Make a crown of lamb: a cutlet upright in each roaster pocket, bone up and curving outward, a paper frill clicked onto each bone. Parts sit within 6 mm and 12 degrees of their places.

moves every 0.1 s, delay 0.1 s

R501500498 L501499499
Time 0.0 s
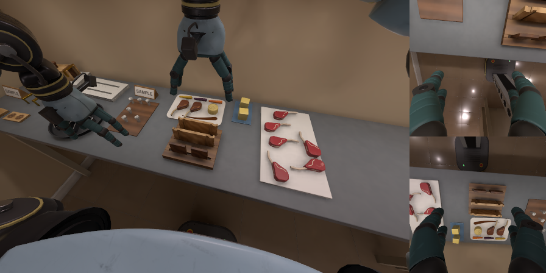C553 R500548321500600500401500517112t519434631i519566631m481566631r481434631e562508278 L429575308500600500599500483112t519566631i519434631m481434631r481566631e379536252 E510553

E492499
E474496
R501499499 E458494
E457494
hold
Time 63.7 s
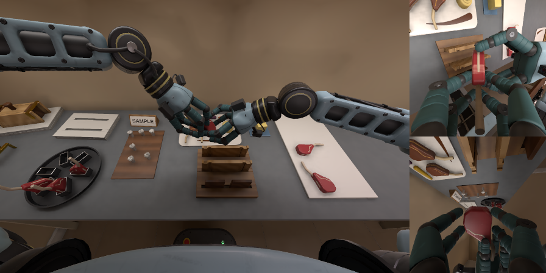C552 R507579320419557514485503401049t519466631i519532631m481535631r481467631e618550275 L498572313556582489581442487016t519517630i519485630m481494631r481504631e405513276 E500552

R500499499 L498499499
R504497498m500499500 L492498500
R510494497 L481496502499499501500
R520491497500500498500 L464494504496494502500
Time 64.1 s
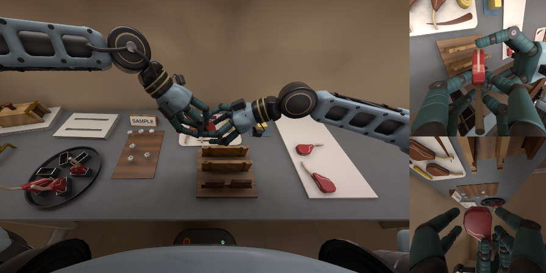C552 R507578320419557514485503401059t519462631i519537631m481538631r481462631e618550274 L498572313556582489581442486016t519517630i519485630m481494631r481504631e404513276 E500552

R530490498500500496500 L448494507491486504500
R540495500500499492500 L435497508483474508500
R547502503499499488500 L427501508476464511500
R555509506498499485500 L422504508471456514500e479506473
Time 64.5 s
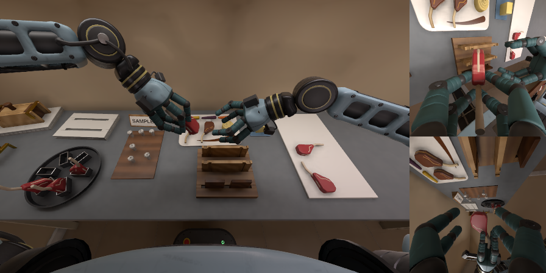C552 R516576320421560514485504401059t519462631i519537631m481538631r481462631e622550268 L483570315555583489583445503016t519517630i519485630m481494631r481504631e397515269 E500552

R561512508498499482500e508496481 L419506508469452515500
R565514508497499481500 L416507509469449516500
R567514508497499480500 L416507508470448517500
R567515508497499480500 L415507508471447518500
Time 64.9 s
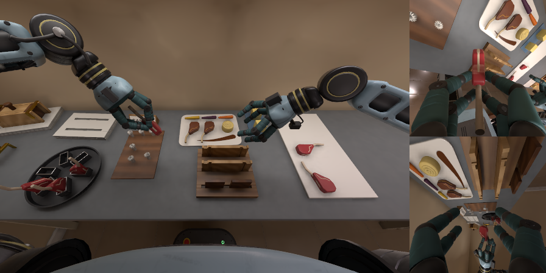C552 R536579322433574512487504401059t519462631i519537631m481538631r481462631e625549261 L456572318549586487572468561016t519517630i519485630m481494631r481504631e390517260 E500552

R568515508497498479500 L416507508473447518500
R568515509497498479500 L416507509474446518500
R567514509497498479500 L416507509475446519500
R567514509497499479500 L415507509476445519500
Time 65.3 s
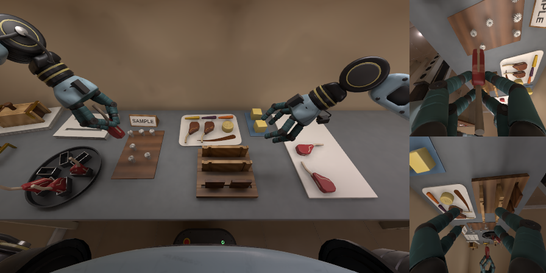C552 R559585325451587508490504401059t519462631i519537631m481538631r481462631e627549257 L428575321541590486524504597016t519517630i519485630m481494631r481504631e388517255 E500552

R567515509497499480500 L415507508478445519500
R568515508497499480500 L416507508480444519500
R567516508497498480500 L418508508481445519500
R565516508497498480500e498498503 L428513507484452517500
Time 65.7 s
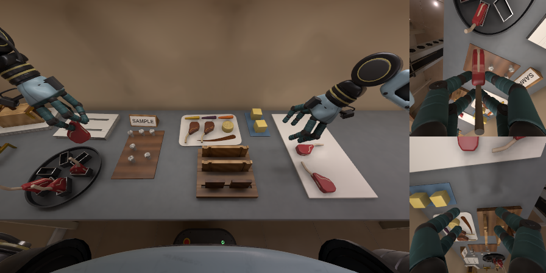C552 R581590329471596504492502400059t519462631i519537631m481538631r481462631e627550256 L400577324532593484460529587016t519517630i519485630m481494631r481504631e390514258 E500552

R561518508497498480500e498498505 L442521506488461515500
R552523507498499483500e499500503 L462534504492475510500
R541531504498499487500e499503503 L479546501496486506500
R526538502499500491500 L491552499499494503500
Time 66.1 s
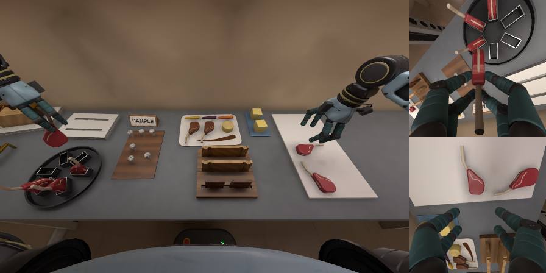C552 R602596331492600501495500400059t519462631i519537631m481538631r481462631e627549257 L379584327525595482420531552016t519517630i519485630m481494631r481504631e393518266 E500552

R515542500 L497551499
R506536500 L499540499
R502526499 L500527499500500501500
R500514499 L500514499
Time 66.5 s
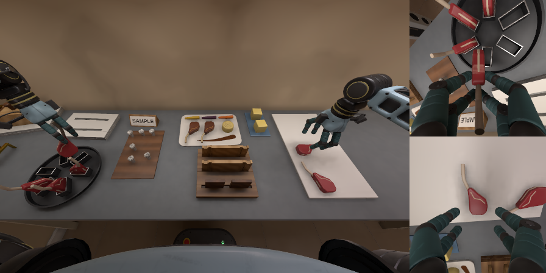C552 R609609332499600499495499400059t519462631i519537631m481538631r481462631e627551258 L376601327524595482417530547016t519517630i519485630m481494631r481504631e391524269 E500552

R500506499
hold
R500500499
hold
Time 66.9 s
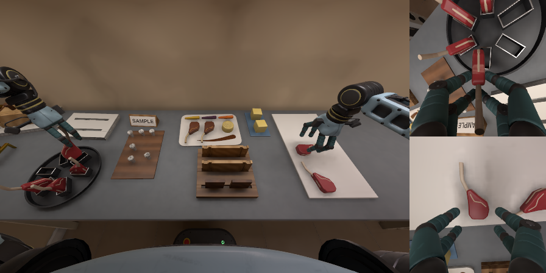C552 R609613332500600500495500400059t519462631i519537631m481538631r481462631e627552258 L376604327524596482417529547016t519517630i519485630m481494631r481504631e391525270 E500552

hold
hold
hold
L501499498
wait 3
R501502499 L500504498
R501506499500501500500 L499508498
R501511499500502500500 L498511499
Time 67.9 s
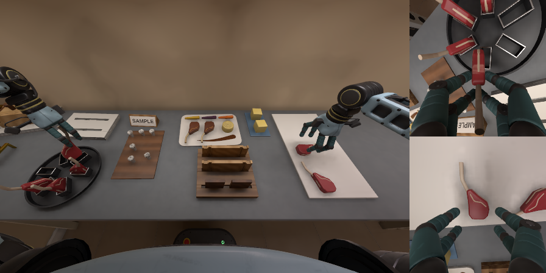C552 R609613332500600500495500400059t519462631i519537631m481538631r481462631e627552258 L376605327523596482417529547016t519517630i519485630m481494631r481504631e391525270 E500552

R500514499501503500500 L497510501
R500514499 L496509502
R500514499 L495508502
R500514499 L495506501
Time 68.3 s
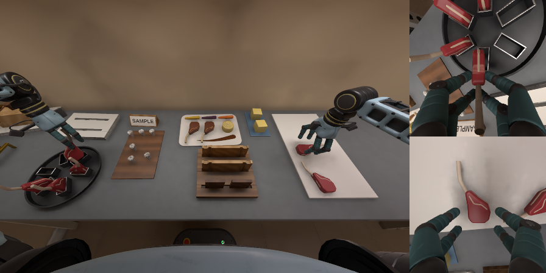C552 R610617332500600500492500400059t519462631i519537631m481538631r481462631e626553258 L375608327524596482417529547016t519517630i519485630m481494631r481504631e391527271 E500552

R500516499 L495504501
R501515499 L496503501
R501513499 L497502501
R501510499 L499502500501500502500
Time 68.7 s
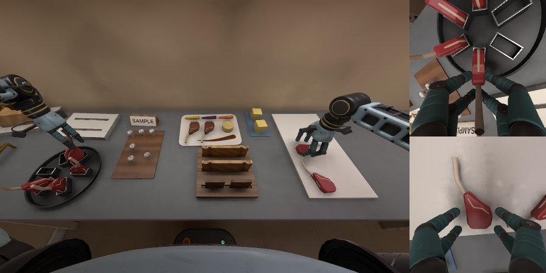C552 R610622332500600500492500400059t519462631i519537631m481538631r481462631e626554258 L374610328524596482417529547016t519517630i519485630m481494631r481504631e391529273 E500552

R500506499 L501502499502500504500
L504503497505500509500
L507504494508500513500
L510506493509500515500
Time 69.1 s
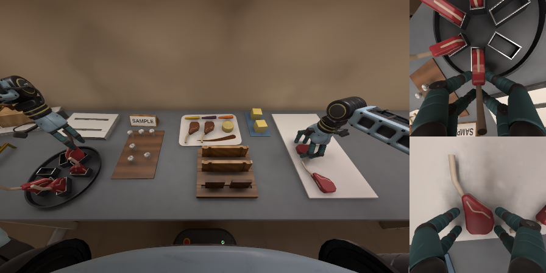C552 R610625332500600500492500400059t519462631i519537631m481538631r481462631e626554259 L373612328520597484416525548016t519517630i519485630m481494631r481504631e391528272 E500552

L511508492509500514500t500490496i500513495
L510509493507500512500
L508509495506500509500
L505506496504500506500
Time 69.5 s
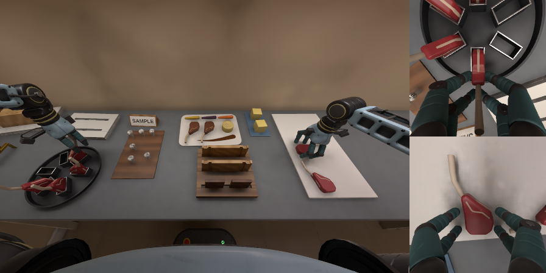C552 R610625333500600501492501400059t519462631i519537631m481538631r481462631e626554259 L376614327503600494413506549016t519517630i519485631m481494631r481504631e392519267 E500552

hold
hold
hold
hold
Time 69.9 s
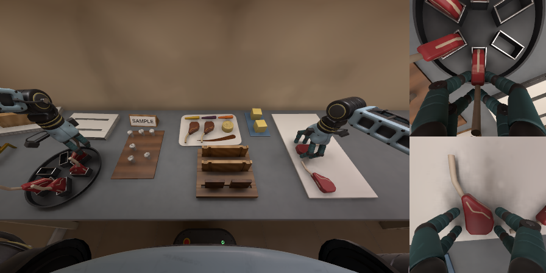C552 R610625333500600501492501400059t519462631i519537631m481538631r481462631e626554259 L377616326498600498413499550016t519516630i519484631m481494631r481504631e393517266 E500552

Rt500505500i500495500m500495500r500505500 Lt500496498i500508497m500509496r500491496
Lt500500501i500499500m500499500r500499500
Rt500505500i500495500m500495500r500505500 Lt500502500i500498500m500498500r500502500
Rt500505500i500495500m500495500r500505500 L500501499t500504500i500496500m500496500r500504500
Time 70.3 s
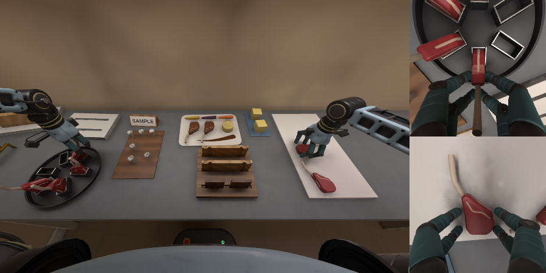C552 R610625333500600501492501400053t519466631i519535631m481535631r481465631e626554259 L377616326498600497413499550017t519517630i519484631m481493631r481505631e393517266 E500552

Rt500505500i500495500m500495500r500505500 Lt500511500i500490500m500485499r500516499
Rt500505500i500495500m500495500r500505500 Lt500516501i500486500m500480500r500522500
Rt500499500i500499500m500501500r500505500 Lt500510501i500491500
Rm500501500r500505500 Lt500501500i500496500
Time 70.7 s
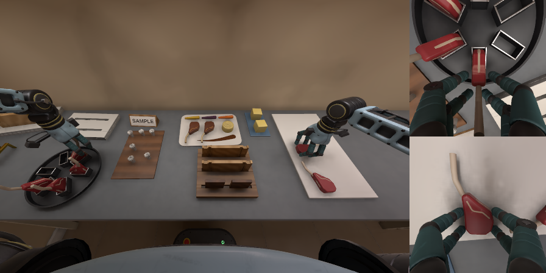C552 R610625333500600501492500400044t519470631i519530631m481531631r481470631e626554259 L378616326498600497413500550037t519528631i519475631m481481631r481518631e393517266 E500552

Rr500506500 Lt500497500
R500500499r500502500
Rt500503500i500494499m500494500r500505499
Rt500507499i500488498m500489498r500510497
Rt500509499i500485497m500485497r500514496
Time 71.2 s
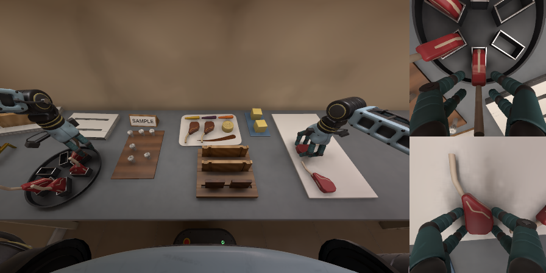C552 R610625333500600501492501400045t519469631i519530631m481531631r481474632e626554259 L378616326498600497413500550042t519529631i519471631m481471631r481529632e393517266 E500552

Rt500508498m500487497
R500499499
R500498499 L500498499
R500494499 L500495499
R500487499 L500488499
R500472499 L500476498e498494490
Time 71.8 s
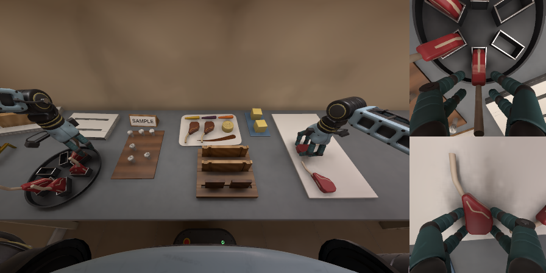C552 R610625332500600500492500400041t519471630i519528631m481529631r481476631e626554259 L378616326498600497413500549042t519529631i519471631m481471631r481529632e393517266 E500552

R499452498500501500500 L500459498e497491483
R495437498500505501500 L500448498e499487480
R487431497500513504500 L501447498500501500500e501487483
R475438495500524508500 L507455498499506498500e497494484
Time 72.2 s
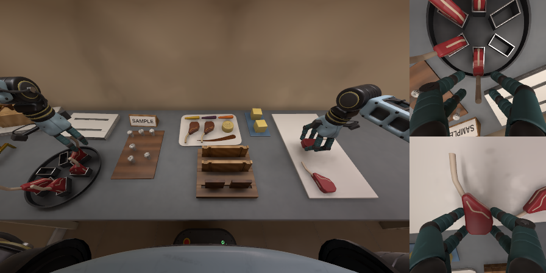C552 R609612332500600501490501400041t519471630i519528631m481529631r481476631e627552257 L377604326498600498413499550042t519529631i519471631m481471631r481529632e393513260 E500552

R462452494499537512500 L518467498499513496500e495499486
R451467492497546515500 L532474496499525494500e494501487
R445477492494552517500 L548476494500536491500
R443484491492554518500 L561474492501546488500
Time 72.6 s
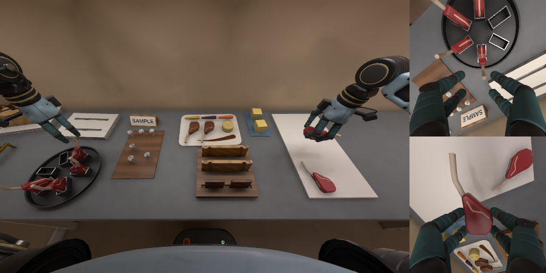C552 R598594331489599503456498410041t519471630i519528631m481529631r481476631e627549257 L382591326501600497420502560042t519529631i519471631m481471631r481529632e392511255 E500552

R442486491489555519500 L568472491502551486500
R441487490487555520500 L571471491504554485500
R441486490484554521500e499496500 L572471491506554485500
R441486490482553522500 L572471491508554484500
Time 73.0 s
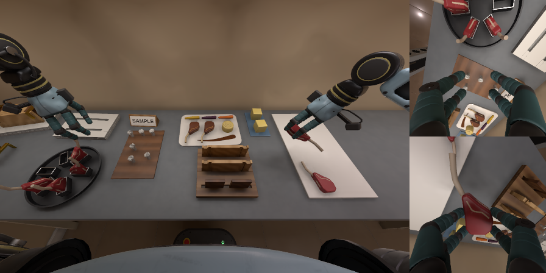C552 R581590329474596505417480447041t519471630i519528631m481529631r481476631e627549257 L401584324511599496457509590042t519529631i519471631m481471631r481529632e390512251 E500552

R441486491479552522500 L572471491510553484500
R441487491477551522500 L572471491512553483500
R441487491474549523500 L572471491514553483500
R441487490472547523500 L573471491516552482500
